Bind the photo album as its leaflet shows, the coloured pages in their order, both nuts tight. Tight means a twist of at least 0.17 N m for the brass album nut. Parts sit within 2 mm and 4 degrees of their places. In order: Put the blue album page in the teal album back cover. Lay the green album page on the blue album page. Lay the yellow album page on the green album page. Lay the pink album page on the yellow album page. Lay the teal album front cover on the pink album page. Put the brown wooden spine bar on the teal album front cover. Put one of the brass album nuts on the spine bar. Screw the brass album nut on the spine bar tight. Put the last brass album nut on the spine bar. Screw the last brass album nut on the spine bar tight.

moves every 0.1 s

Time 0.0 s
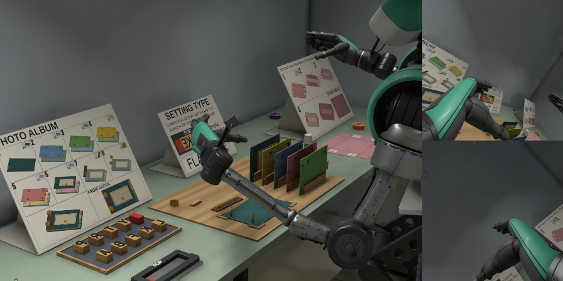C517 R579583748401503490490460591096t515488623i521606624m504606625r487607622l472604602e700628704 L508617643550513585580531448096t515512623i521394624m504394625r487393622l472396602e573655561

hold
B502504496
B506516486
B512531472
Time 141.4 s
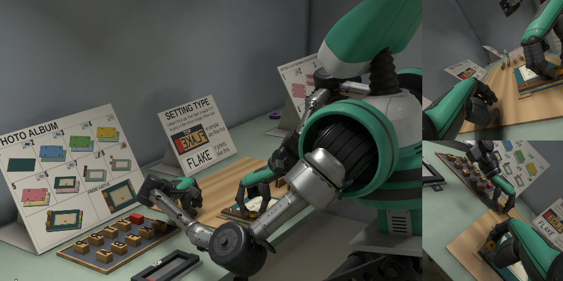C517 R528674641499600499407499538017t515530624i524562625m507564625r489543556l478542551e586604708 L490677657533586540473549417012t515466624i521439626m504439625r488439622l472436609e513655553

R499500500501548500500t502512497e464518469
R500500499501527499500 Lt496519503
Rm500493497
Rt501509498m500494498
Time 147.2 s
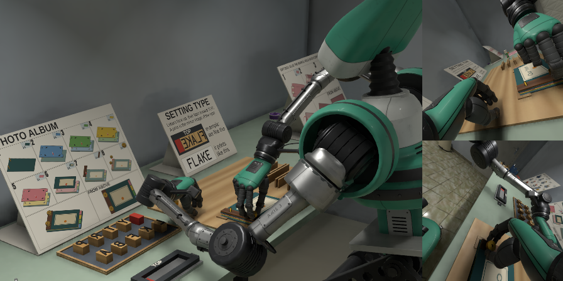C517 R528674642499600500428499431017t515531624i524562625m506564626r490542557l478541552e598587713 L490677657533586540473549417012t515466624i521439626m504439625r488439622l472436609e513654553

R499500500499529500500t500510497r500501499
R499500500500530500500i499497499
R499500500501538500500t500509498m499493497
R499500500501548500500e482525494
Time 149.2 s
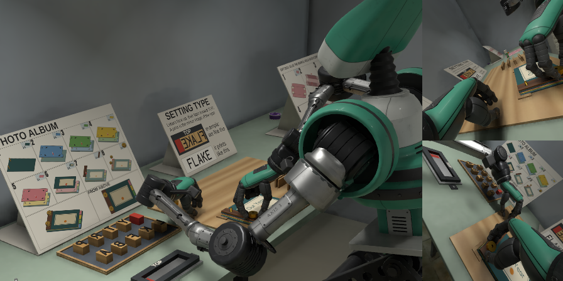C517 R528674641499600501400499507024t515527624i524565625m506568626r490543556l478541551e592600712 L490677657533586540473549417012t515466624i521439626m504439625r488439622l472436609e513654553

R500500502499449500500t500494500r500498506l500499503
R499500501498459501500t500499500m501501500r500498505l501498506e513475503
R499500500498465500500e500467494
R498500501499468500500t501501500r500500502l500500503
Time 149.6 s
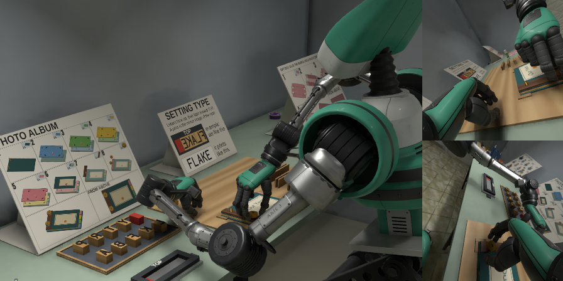C517 R528674642499600500415499447032t514523624i524570625m506570625r490540562l479539557e598589714 L490677657533586540473549417012t515466624i521439626m504439625r488439622l472436609e513655553

R497499502500472500500r500500502l500500502e493481492
R497500502499475500500r500500502e499511502
R498500501499476500500r500500502e505535510
R499500501499475500500r500500502e506544510
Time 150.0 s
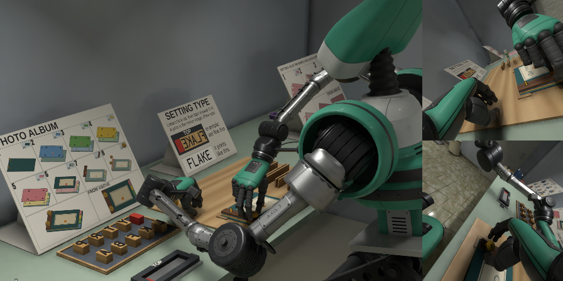C517 R528674642499600499437499422031t515523624i524570625m507570625r490540564l478539559e598590714 L490677657533586540473549417012t515466624i521439626m504439625r488439622l472436609e513655553

R500501501500472500500e501543505
R499502501500463500500r500500501l500500501
R498502501500453500500
R497501501500445500500e465520480
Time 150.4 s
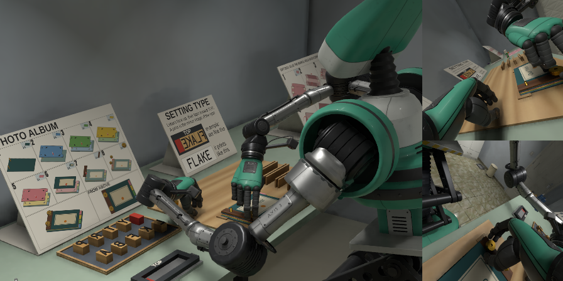C517 R528674642500600499487499401031t515523624i524570625m507570625r490540566l478539560e594606713 L490677657533586540473549417012t515466624i521439626m504439625r488439622l472436609e513654553

R498500500500441500500
R498500500501438500500e454506465
R497500499501438500500
R497500499501438500500e458497457
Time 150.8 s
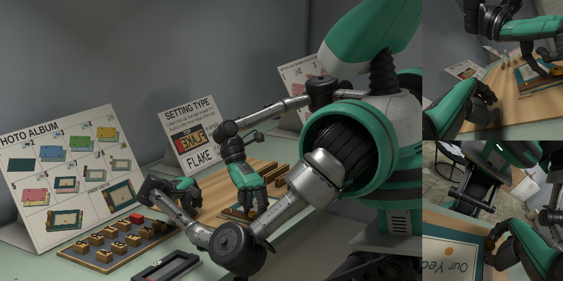C517 R527674642500600498565498424031t515523624i524570625m507570625r490540566l478539560e578609701 L490677657533586540473549417012t515467624i521439626m504439625r488439622l472436609e513654553

R498501499502438500500
R498501500502437500500e470490460 Lt496519503
R498501500502439500500
R498500500502457500500
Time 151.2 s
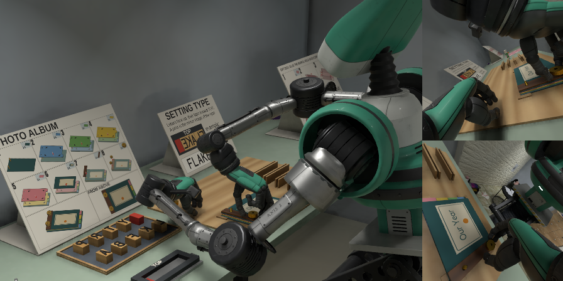C517 R527674642502600498600498500031t516524624i524570625m507570625r490540566l478539560e566607686 L490677657533586540473549417012t515466624i521439626m504439625r488439622l472436609e513654553

R498500500502480500500
hold
Lt497520502
hold
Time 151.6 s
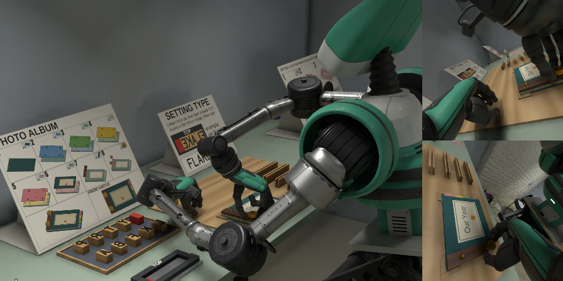C517 R527674642502600500598498517031t516524624i524570625m507570625r490540566l478539560e564607683 L490677657533586540473549417012t515466624i521439626m504439625r488439622l472436609e513654553

hold
R499500501500501500500t499503500i500496500m500495500
R499500502500503500500t499504500i500495500
R499500502500507500500i500495500m500495500
R499501501500514500500t500503501i500495500m500499500e503500506
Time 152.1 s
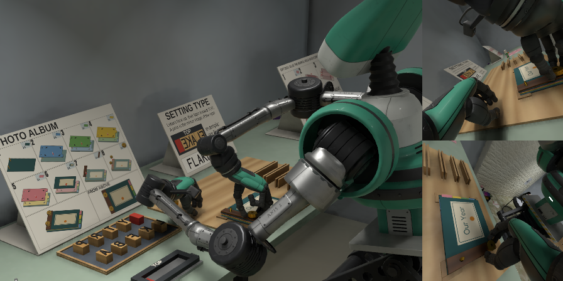C517 R527673642502600500599498511023t515527624i524565625m507566626r490540566l478539560e564607684 L490677657533586540473549417012t515466624i521439626m504439625r488439622l472436609e513654553

R499501501500531500500t500503501m500501500
R499501502500547500500t500504500i499500500e516505525
R500501502500555500500t501504499i499497499m500496499l501500499
R500501502499557500500t502509497i498494498m499493498r500500498l501500497e529504537
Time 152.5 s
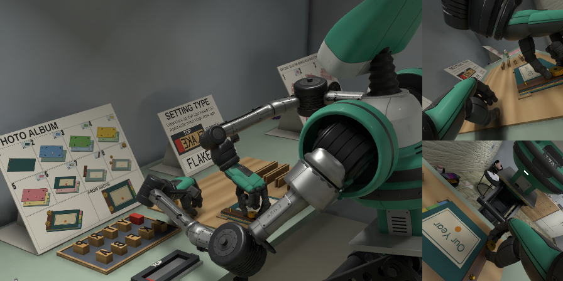C517 R527674642501600500586499449019t514530624i524564626m507566625r490540566l479539559e570608692 L490677657533586540473549417012t515466624i521439626m504439625r488439622l472436609e513655553

R500501501499558500500t502510497i499492498m499492498r500500497
R500501502499558500500t502511497l501500497e540500538
R500500501499558500500t502511497i499492498m500494498r500500497l501500497
R500500501499557500500r500500497e543491532
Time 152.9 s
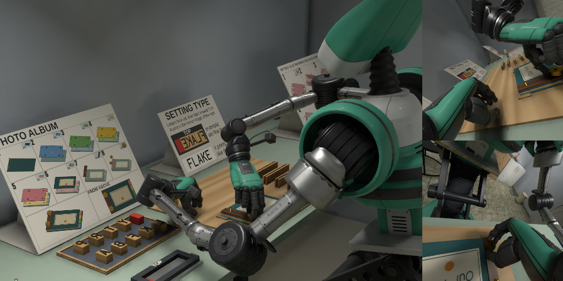C517 R527674642501600499522499403017t514532624i524563625m506564625r491540562l480539555e585608707 L490677657533586540473549417012t515466624i521439626m504439625r488439622l472436609e513654553

R500501501499557501500t502510497i498493498l500500498
R500500501500556501500t502509497m500495498r500500497l500500498e535476520
R500500500500547501500t502508497i499495498l500500498e523468511
R499500500499536501500t502508498r499501497l500501498
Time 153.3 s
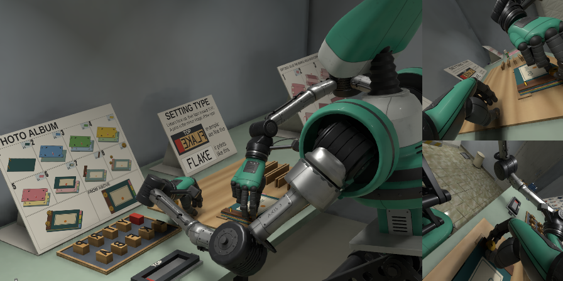C517 R528674642500600499454499411017t514531624i524563625m506564625r491540559l479539553e598600715 L490677657533586540473549417012t515466624i521439626m504439625r488439622l472436609e513654553

R499500500499530501500i499494498e503468498
R499499500500528500500t502511497m500495498l500501499e497463493 Lt497520502
R500499500500527500500r500501499l500501499
R500499499499527499500t502512496i498493498
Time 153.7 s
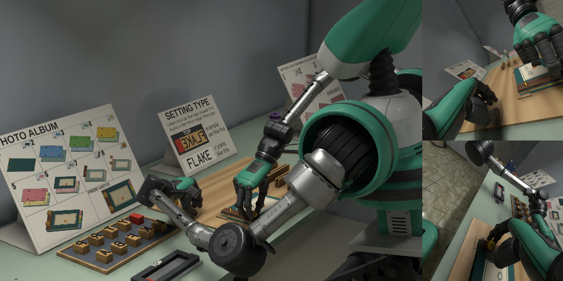C517 R528674642499600499424499436017t514531624i524563625m506564625r490541557l478541551e598587713 L490677657533586540473549417012t515466624i521439626m504439625r488439622l472436609e513655553

R500500499499528500500t502510497i499494498m500496498r500502499l500501499
R499500500500529500500t502509498i499495499
R499500500501537500500t502511497i499494498m500495498e494524501
R498500500500548500500t502513496i498493498m500494498r500501500
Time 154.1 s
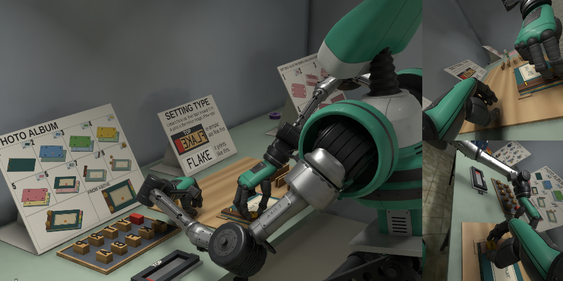C517 R528674642499600500405499469017t514531624i524563625m506564625r490542556l478542551e598594715 L490677658533586540473549417013t515467624i521439626m504439625r488439622l472436609e513655553

R498499499500556500500e469522485
R498500499500558500500
R498500499501558500500e453518468 Lt497519503
R498501499501556500500
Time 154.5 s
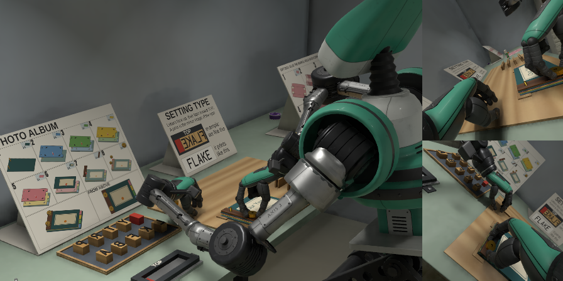C517 R527674642498600500416498554017t513531623i523563625m506564625r490543556l478542551e584603707 L490677657533586540473549417012t515466624i521439626m504439625r488439622l472436609e513654553

R498499499501539499500
R499499499501518499500t504512497i499493498
hold
hold
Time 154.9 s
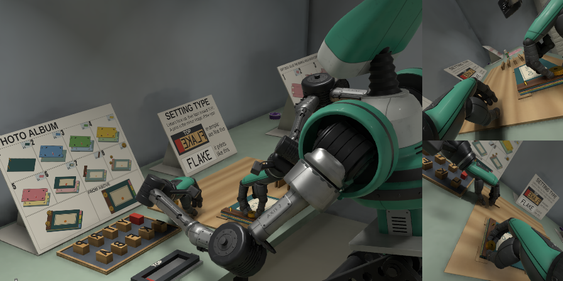C517 R527673641498600501432498573017t513531624i524563625m506564625r490543556l478542551e577608700 L490677657533586540473549417012t515466624i521439626m504439625r488439622l472436609e513655553

R500501501501498499500t503508498i499495499m500496498
R499500501500495499500t501503499i500498499m500498499
R499500501500487500500t499500500i500500499m500501500e508491508
R500500501500476500500t499499500i500501500
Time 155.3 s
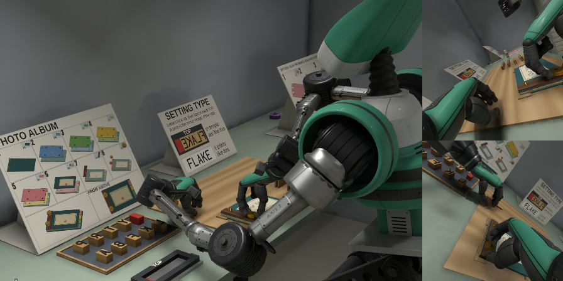C517 R527674641498600501423498564020t513529624i524564625m506565625r490543556l478542551e578606702 L490677657533586540473549417012t515466624i521439626m504439625r488439622l472436609e513655553

R500500501500460500500t499499500i500502500m500502500
R501501501500447499500t499498499i500502500m500503500e541481531 Lt496519502
R501500502499440500500t499496500i500504500m500504500
R501500502499440500500e541476522
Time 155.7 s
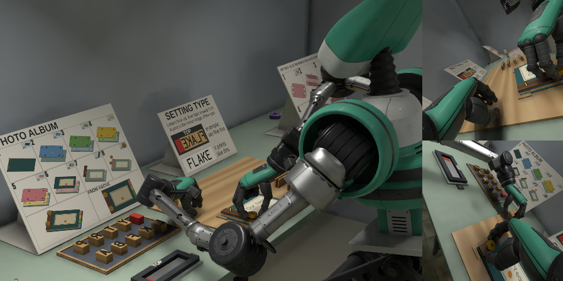C517 R528674642499600500400499496026t512526624i524567625m506569625r490543556l478542551e592599712 L490677657533586540473549417012t515466624i521439626m504439625r488439622l472436609e513654553

R500500502499449500500t500498500r500500501l500500501
R499500501499460500500t501499500i500501500r500498503l500499503
R498500500498466500500t502499500i500501500r500497503e499468493 Lt497519502
R499500501498469500500r500498504l500500503
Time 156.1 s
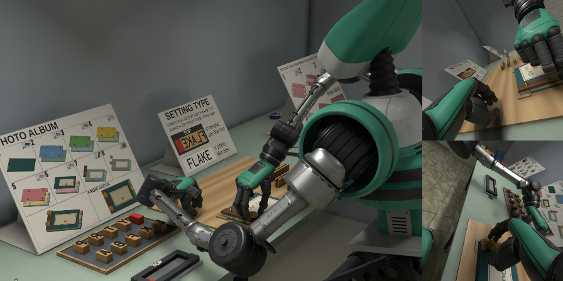C517 R528674642499600500418499443029t514525624i524569625m506569625r490540559l478541553e598589714 L490677657533586540473549417012t515466624i521439626m504439625r488439622l472436609e513655553

R497499502499472501500r500498503l501499504
R497499501500475501500r500500502e499506501
R497500501500477500500r500500502e505534511
R500501501500476499500t501499501r500500502l500500502e507547513
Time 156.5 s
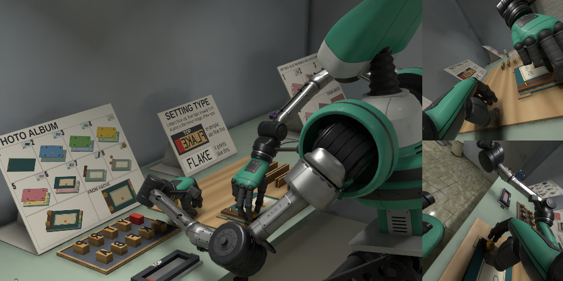C517 R527674642499600499442499418030t514524624i524569625m506569625r490540562l479540557e597588713 L490677657533586540473549417012t515466623i521439626m504439625r488439622l472436609e513654553

R500501502500475499500r500500502e504544508
R499502501500466500500r500500502
R498501501500456500500r500500502l500499501
R498501500500447500500e469523483
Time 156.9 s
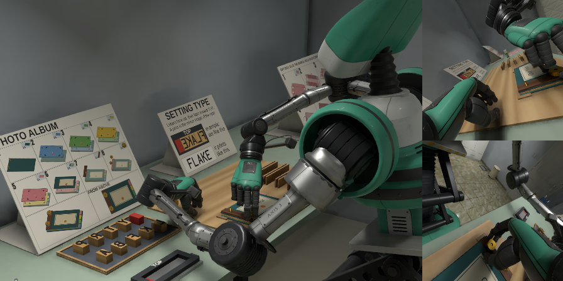C517 R527674642500600499490499400031t515523625i524569625m506569625r490540565l478539559e595604714 L490677657533586540473549417012t515467623i521439626m504439625r488439622l472436609e513654553

R498501500500442500500r500501501
R497501500500439500500e455509467 Lt497518503
R497501500500438500500
R497500499501438500500e457498458
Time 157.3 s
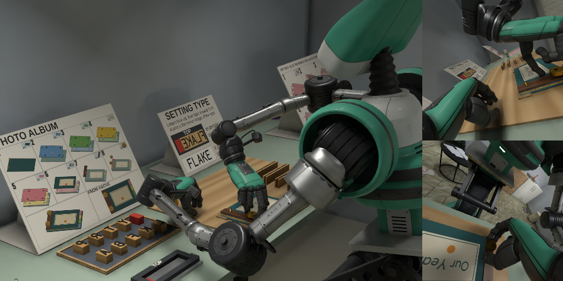C517 R527674643501600498568498427032t521523625i524569625m506569625r490540566l478539559e579609702 L490677657533586540473549417013t515467624i521439626m504439625r488439622l472436609e513654553

R497501498501438500500t495501499
R496500497502437500500e467492458
R496500496501437501500t487500500e473489462
R496500495501449501500t482497500e482489472
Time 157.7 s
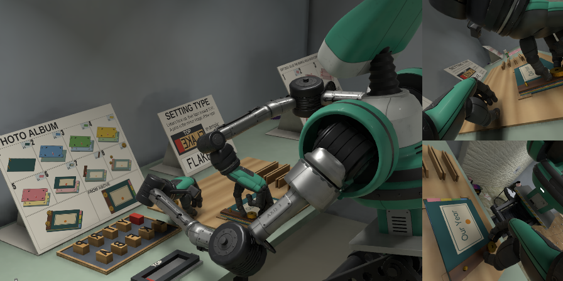C517 R527674642502600499600498503030t515525624i524569625m506569625r490540566l478539559e566607687 L490677657533586540473549417013t515467624i521439626m504439625r488439622l472436609e513654553

R498500500502473500500t496499500
Rt501499500 Lt497518503
hold
hold
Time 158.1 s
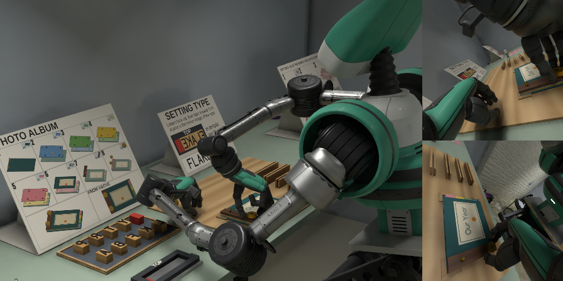C517 R527674642502600500599498517031t514524624i524569625m506569625r490540566l478539559e564606683 L490677657533586540473549417012t515466625i521439626m504439625r488439622l472436609e513654553

hold
R498500499t500502500i500498500m500497500
R497500498500502500500t500505500i500495500m500495500e500506499 Lt497518502
R497500498500507500500m500495500
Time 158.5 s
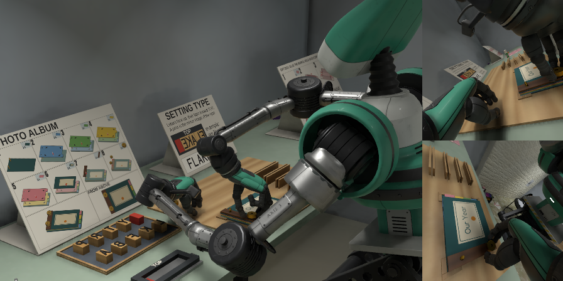C517 R526673641502600501599498516026t515525624i524567625m506567625r490540566l478539559e564606683 L490677657533586540473549417012t515466625i521439626m504439625r488439622l472436609e513654553

R498501500500515500500t500504500i500495500m500495500
R499501502500531500500t500504500i499500500m500500499
R499501502499547500500t500501500i499499500m500498499e516507525
R499501502499556500500t501508498i499495499m499494498r500500499l501500499 Lt497518501
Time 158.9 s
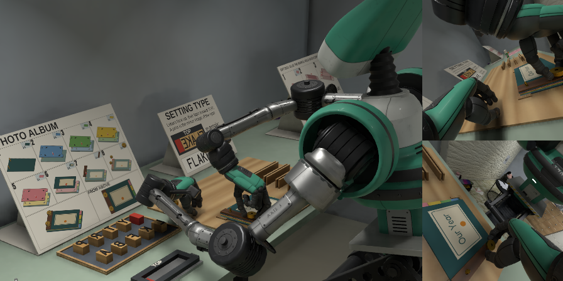C517 R526674641502600500597499476021t515530624i524566626m507566625r490540566l478539559e567609688 L490677657533586540473549417012t515466625i521439626m504439625r488439622l472436609e513654553

R500501502500557500500t502515495i499490497m499490497r500500497l501500497
R500501502500557500500t502519493i498488496m499488495
R500501501499558501500t502517494i498490497m500490496r500500497l501500497
R500500501499558501500i498490497m500490496r500500497l501501498e544500538
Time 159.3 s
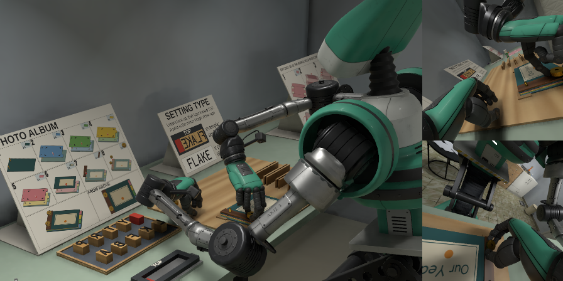C517 R527674642501600500542499409016t515532623i524564625m506564625r491540562l479539556e580613703 L490677657533586540473549417013t515467623i521439626m504439625r488439622l472436609e513654553

R500500501499558501500m500490497l500501498 Lt497517503
R500500501499558500500t501516495i499490497m500491497r500500497l500500498e542487528
R500500501499557500500l500500498 Lt497516503
R500500501499549501500t501515496i499491498r499501497l500501498
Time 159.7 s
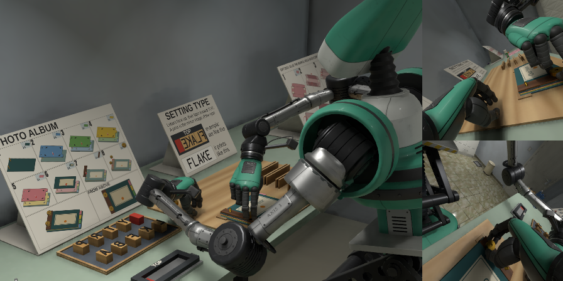C517 R527674642500600499465499406016t515532624i524563625m506564625r491540559l479540553e596608714 L490677657533586540473549417013t515467624i521439626m504439625r488439622l472436609e513654553

R500500500499540501500t501514496i498492498m500492497l500501498
R499500500500535501500t500512496m500493497e507475503
R499500500500535500500t500511497i498494498r500501499l500501499
R500500499500535500500t500510497i499494498m500494498r500501499 Lt498516503
